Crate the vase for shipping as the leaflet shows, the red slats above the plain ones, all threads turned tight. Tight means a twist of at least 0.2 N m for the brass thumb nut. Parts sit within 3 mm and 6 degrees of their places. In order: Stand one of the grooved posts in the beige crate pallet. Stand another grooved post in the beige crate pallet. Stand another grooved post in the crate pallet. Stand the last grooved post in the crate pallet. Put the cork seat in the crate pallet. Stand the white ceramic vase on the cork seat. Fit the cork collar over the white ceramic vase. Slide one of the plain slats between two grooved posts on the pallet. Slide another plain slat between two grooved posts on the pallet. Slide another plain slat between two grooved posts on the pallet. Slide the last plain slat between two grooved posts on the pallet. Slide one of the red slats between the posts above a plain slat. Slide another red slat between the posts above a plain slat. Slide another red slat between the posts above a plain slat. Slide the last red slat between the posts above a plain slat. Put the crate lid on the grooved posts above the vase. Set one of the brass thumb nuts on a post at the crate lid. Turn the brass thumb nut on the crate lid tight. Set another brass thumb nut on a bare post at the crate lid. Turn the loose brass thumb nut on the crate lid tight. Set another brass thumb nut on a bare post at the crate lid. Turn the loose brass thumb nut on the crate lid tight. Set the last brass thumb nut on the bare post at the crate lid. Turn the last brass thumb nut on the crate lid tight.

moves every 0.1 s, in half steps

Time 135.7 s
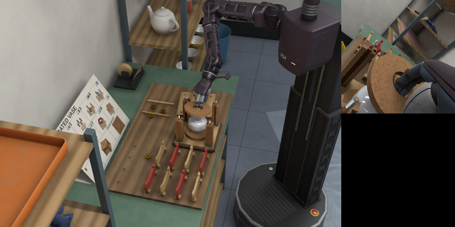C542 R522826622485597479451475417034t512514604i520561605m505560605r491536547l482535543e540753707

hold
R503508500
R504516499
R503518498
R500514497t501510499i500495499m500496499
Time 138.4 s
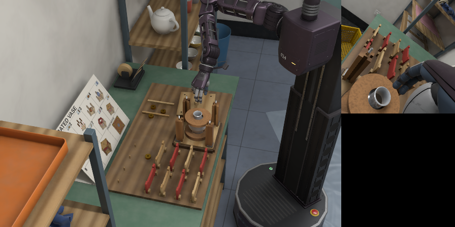C542 R522814621500600500449500414046t512510604i520569605m506569606r492534555l482533550e536740702

hold
hold
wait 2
R500500497
R500502497
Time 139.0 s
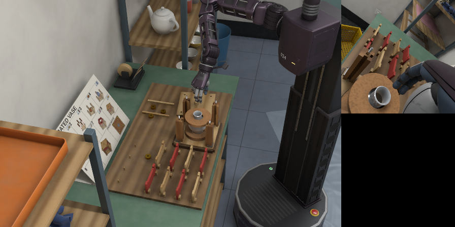C542 R522814622500600500448500414046t512510604i520569605m506569606r492534555l482533550e536740702

R500502497
hold
hold
hold
B504502502
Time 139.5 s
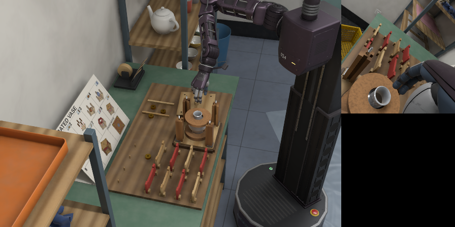C542 R522815621500600500448500414046t512510604i520569605m505569606r492534555l482533550e536741702

B514507509
B528514518
B540520525
B546523528
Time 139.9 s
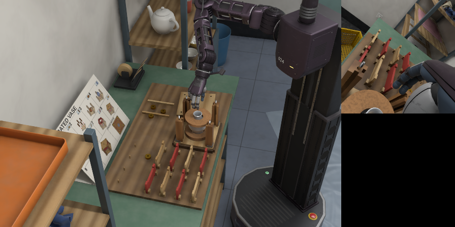C542 R517815607500600499453500412046t512510604i520569605m506569606r492534555l482533550e526741686

B546523529
B540520525
B529514518
B514507509
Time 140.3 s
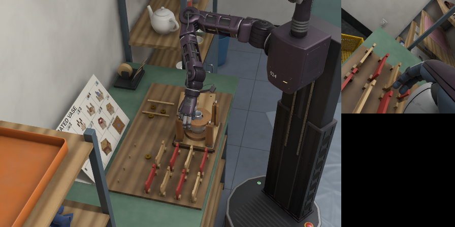C542 R507815579501600500459501409046t512510604i520569605m506569606r492534555l482533550e512741662

hold
hold
hold
hold
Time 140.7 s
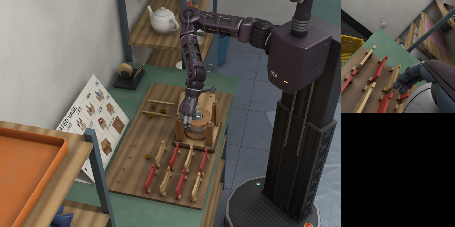C542 R508815580500600500460500408046t512510604i520569605m506569606r492534555l482533550e512741661

hold
hold
hold
hold
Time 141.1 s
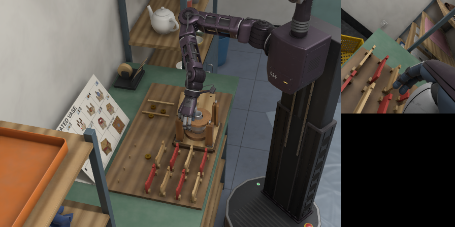C542 R508815579500600500460500408046t512510604i520569605m506569606r492534555l482533550e511741661

hold
hold
R496506488500510500500t500509500i500492500m500491500
R488514476500522500500t500512500i500488500m500488500
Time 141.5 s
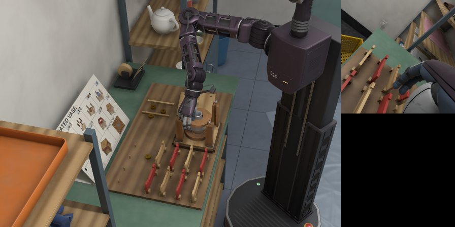C542 R507815579500600500458500409043t512512605i520567606m505567606r492534555l482533550e511741660

R479524463500536500500t500511500i500489500m500489500
R468532451500548500500t500504499i500498499m500498499
R459542438500560500500t500502500i500497500m500498500
R453550426501572502500t500502500i500497500m500497500e480544385
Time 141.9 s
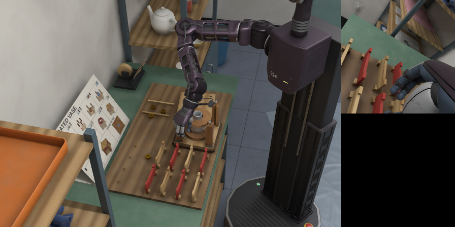C542 R501822570501600500431501428024t512521604i520558605m506558605r492534555l482533550e507748647

R448554419500580503500t501506499i499495499m500495499r500500498l500500499
R445554414500584503500t500502500i500499500m500498500r500501500l499500500
R447556418500584503500t500499500i500501500m500501500r500500501l500500501
R449554421500580503500t500498501r500500501l500500501e534556361
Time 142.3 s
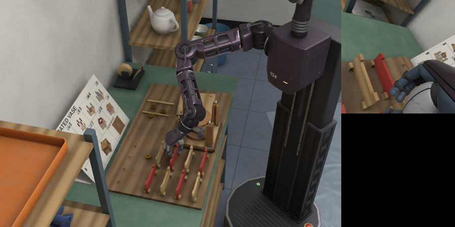C542 R489833553501600500403501477018t513524604i520555605m506554605r492534555l482533550e507759619

R459546431501570502500
R466538441501558502500
R476530458500544503500
R483526473500532503500
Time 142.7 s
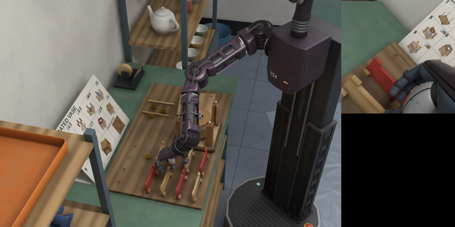C542 R481842541501600500402501520020t513523605i520555605m506555605r492534556l482533550e517768596

R490524485
R498524494498506501500
R502514499
hold
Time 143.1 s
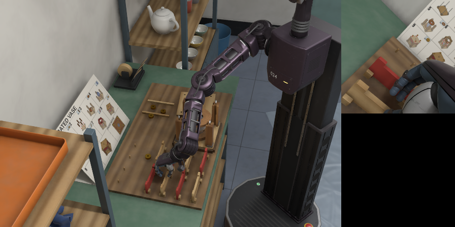C542 R480847539500600500404500527020t513523605i520555605m506555605r492534556l482533550e522772591

hold
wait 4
R503496500
hold
R503498500
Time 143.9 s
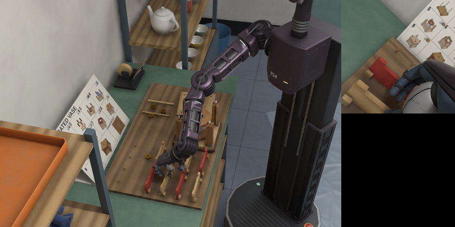C542 R480847539500600500404500527020t513523605i520555605m506555605r492534556l482533550e522772591

hold
hold
R503516500
R503534500503500500500
R502540499
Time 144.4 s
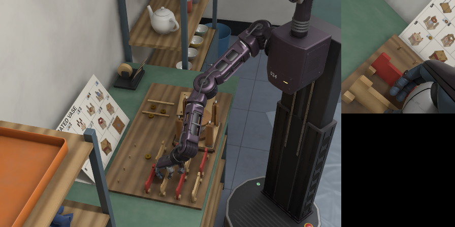C542 R480851539500600501404500527020t513523605i520555605m506555605r492534556l482533550e524775589

R502532499
R503518500
R503506500
hold
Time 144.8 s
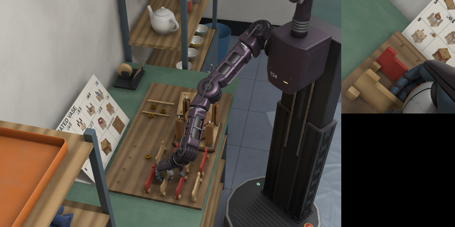C542 R480855539500600501404500527020t513523605i520555605m506555605r492534556l482533550e528778587

Rt500506500i500496500m500495500
hold
Rt500506500i500496500m500495500
Rt500506500i500496500m500495500
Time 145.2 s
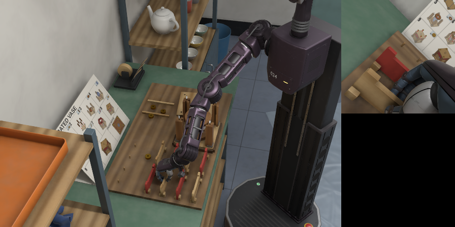C542 R480855539500600501404500527009t513529605i520551605m506550605r492534556l482533550e528778586

Rt500506500i500496500m500495500
Ri500495500m500495500
Rt500501499i500495500m500500499
Rt500507498i500499500m499497499
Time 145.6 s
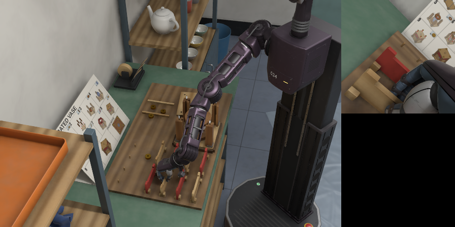C542 R480855539500600501404500527005t513530605i520547606m506548606r492534556l482533550e528778586

Rt501513496i499498499m499496498r500500498l501500498
Rt501517494i499496497m499493497
Ri499494497r500500497l501500498
Rt501514495l501500498
Rm500492496r500500498
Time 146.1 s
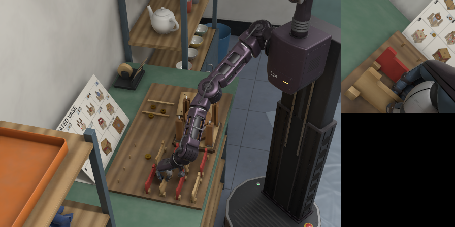C542 R480855539500600501404500527003t513532605i520548605m505548606r492534552l483533547e528778586

Rr500500498l500500498
hold
Ri498494498r500500498l500500498
R503490500
R503476500r500500498l500501498
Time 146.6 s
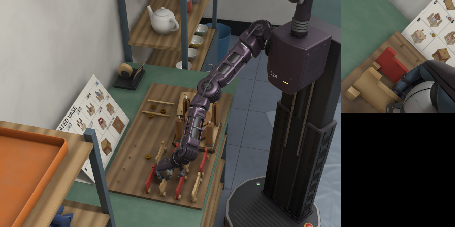C542 R480854539500600501404500527003t513532605i520548605m505548606r492534550l482533545e527777587

R502462499
R502450499e468464520
R503450500r500501499l500501499
R503458500
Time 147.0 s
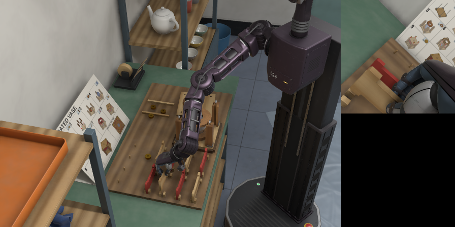C542 R480844539500600501404499527003t513532605i519548605m505548606r492534548l482534543e521771591

R504474499
hold
Rr499501499
hold
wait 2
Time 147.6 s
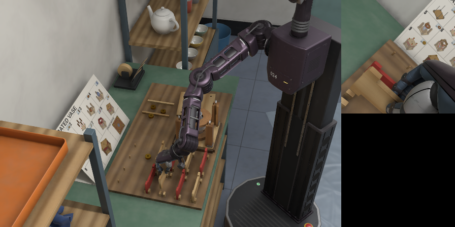C542 R480842539500600501404500527003t513532605i519548605m505548606r491535547l482535543e520769592

R503474500500498500500
R503448500500496500500e475458517
R509420509500488500500e459424529
R517406520499474498500e451400544
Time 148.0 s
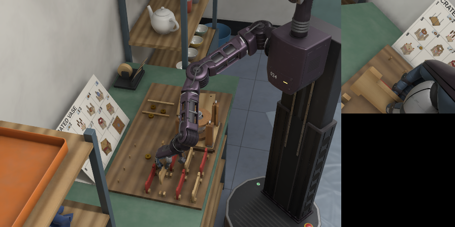C542 R480833539500600500403500523003t513532605i519548605m505548606r491535547l482535543e515761595

R528404539499452496500e448398578
R539410556501432494500e453410614
R547428567504420495500e465432627
R550444568504414495500
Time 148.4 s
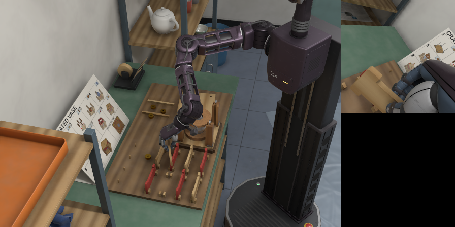C542 R487815549501600501402502480003t513532605i519548605m505548606r491535547l482535543e506743616

R553462568504410495500
R552472566502408499500e503468620
R553480568500410500500
R554484570498410501500
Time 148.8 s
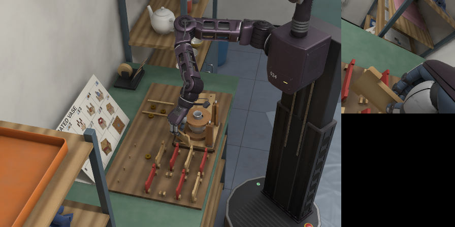C542 R497809564501600504433503426003t513532605i519548605m505548606r491535547l482535543e506736641

R554488570495410503500e530510623
R551490569492410503500e537514611
R544492562491420501500e534496584
R537492552488430501500e533502567
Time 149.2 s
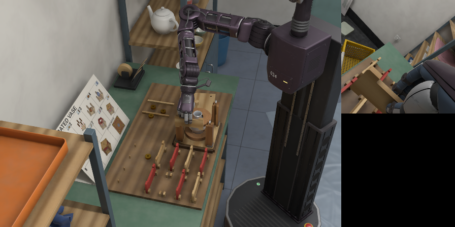C542 R508807579497600498494497400003t513532605i519548605m505548606r491535547l482535543e514737665

R534494545487436499500e532522563
R535494546486436498500e531534559
R536494551485434496500
R536494555484428494500
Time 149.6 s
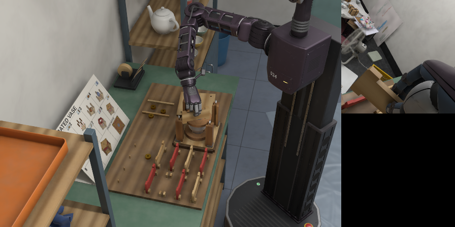C542 R514806588501599489533489406003t513532605i519548605m505548606r491535547l482535543e519742673

R540496560480420489500
R542496563479414483500
R543500565481412479500
R539504558485420479500
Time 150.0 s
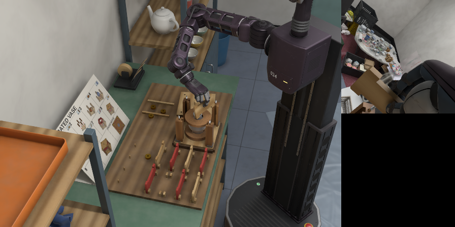C542 R523805601520596481577472443003t513532605i519548605m505548606r491535547l482535543e520745675

R534510549489430478500
R525520536493448483500
R517532520498468490500
R510540510501484494500
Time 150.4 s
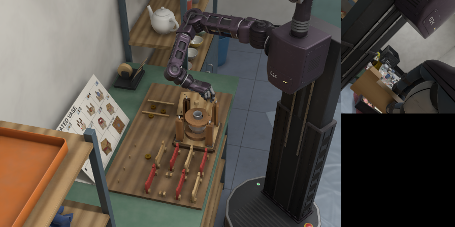C542 R529809609537592486589460477003t513532605i519548605m505548606r491535547l482535543e516748670

R505542504
R502534499500498500500e491508484
R502518499
hold
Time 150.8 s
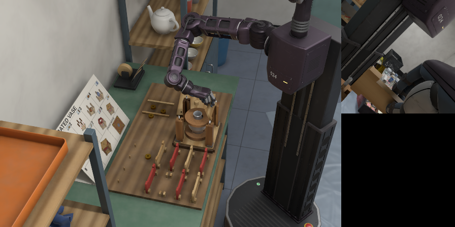C542 R529816609539591487589459479003t513532605i519548605m505548606r491535547l482535543e515750666

hold
R503504498
R502510496t500513496r500501500
R502512496
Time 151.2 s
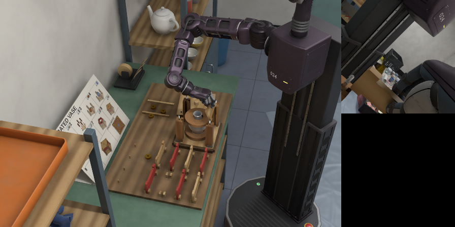C542 R530817609539591487589459479003t513532605i519548605m505548606r491536547l482535543e514750666

R500510497
R502508499
R500504500
R498502501501498502500
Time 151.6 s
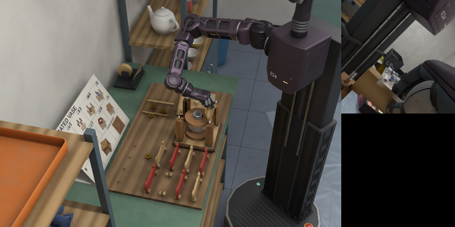C542 R529819609539591487589459479003t513532605i519548605m505548606r491536547l482535543e514751665

R499502498502498503500
R505500497505500514500
R514496495507500527500
R519496496508500536500
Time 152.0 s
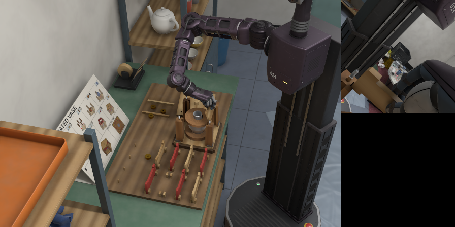C542 R530819609527596491594472479003t513532605i519548605m505548605r491536547l482535543e515750667

R521498495506500537500
R521500495505502535500
R519500496505502531500
R513500498501500519500
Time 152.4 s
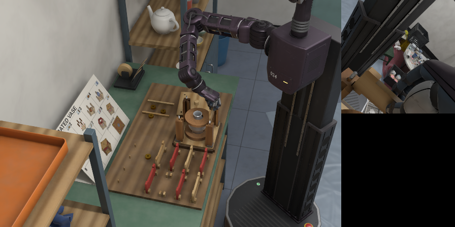C542 R533819608503600495597496477003t513532605i519548605m505548605r491536547l482535543e517747670

R507500500500500507500
R503502500503500500500
R502504499506500498500
R502508496t500514495m500494498
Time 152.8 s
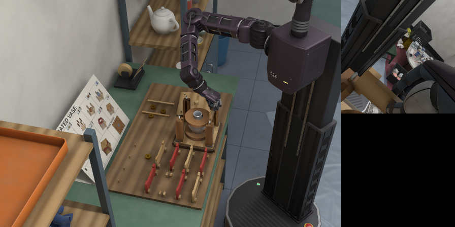C542 R533820609502600497597497477003t513532605i519548605m505548605r491536547l482535543e517747670

R501508494
R502504496502500499500
hold
R502500499t500513495m499493496
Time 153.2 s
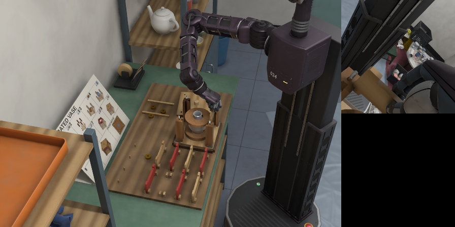C542 R533821608503600498597496477003t513532605i519548605m506548606r491536547l482535543e516747669

R502500499
hold
hold
R502514499
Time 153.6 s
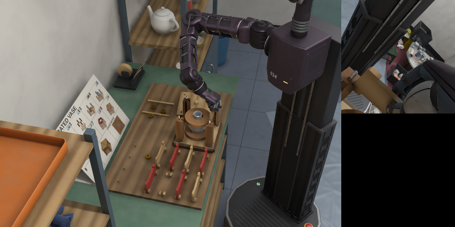C542 R533821608503600498597496477003t513532605i519548605m506548605r491536547l482535543e516747669

R502530499500500503500e494504487
R503542498501498504500
R503544498
R502540499502500503500
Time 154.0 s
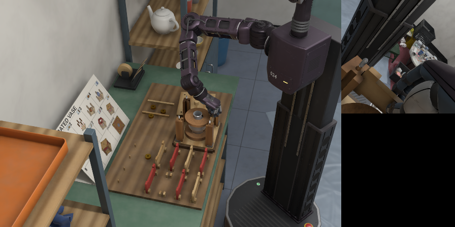C542 R533830608501600498598498478003t513532605i519548605m506548605r491536547l482535543e514749666

R502528499t500510496i500495498m499495498
R502514499t500503499i500498499m500498499
Rt500499500i500501500m500501500
R502500499t500497500i500504500m500503500
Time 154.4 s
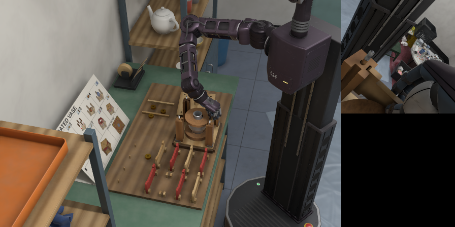C542 R533833608500600499597499478006t513530605i520549605m506549606r491536547l482535543e514751664

Rt500496500i500505500m500505500
Rt500495499i500505500r500500501l500500501
Ri500501501m500502500r500498505l500498505
Rt500499500r500499504l500499504
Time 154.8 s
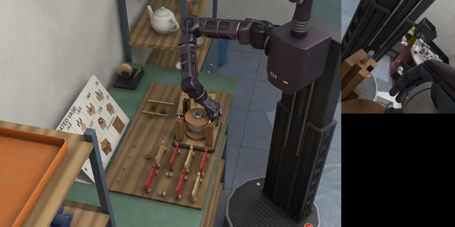C542 R533833608500600499597499478015t512525604i520554606m506553605r491535550l482533546e514751664

Ri500499500l500500502
Rr500500502l501500501
hold
Rl500500501
Rr500500502l500500501
Rl500500501
R502488499l500500501
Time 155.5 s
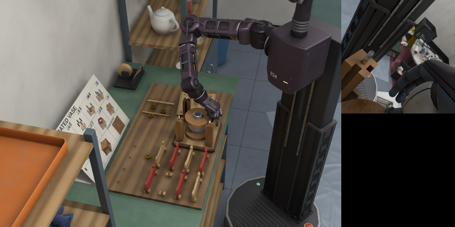C542 R533833608500600499597499478014t513526605i520553605m506553605r491534554l482533549e514751664

R502468499l500500501
R502446499r500499501
R503428498501500502500l501500501
R503430498
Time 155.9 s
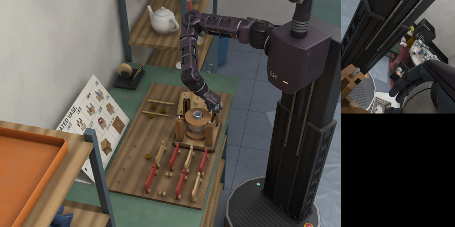C542 R533821608500600499597500478014t513526605i520553605m506553605r491534555l482533550e515747668

R502444499
R502466499
R502486499502500499500
R500496497
